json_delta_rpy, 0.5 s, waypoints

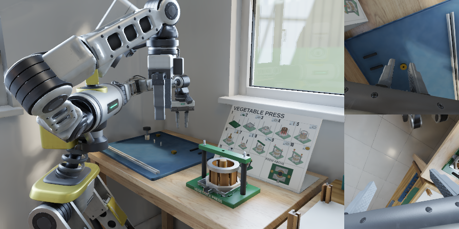R 330 -301 404, 0 0 -100, 0 100 0, 110. L 318 386 181, 0 -1 -100, -97 -24 0, 28. Base. Camera 421 -934 535, -11 97 -22, 99 11 -2

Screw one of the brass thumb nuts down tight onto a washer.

{"right": {"position": {"x": -0.1, "y": -0.1, "z": 0.0}, "rotation": {"roll": -0.1, "pitch": 0.0, "yaw": 0.0}}, "left": {"position": {"x": -73.4, "y": 156.4, "z": -39.0}, "rotation": {"roll": 0.4, "pitch": -0.2, "yaw": 33.7}}, "base": {"forward": -0.1, "left": 0.0, "turn_left": 0.0}}
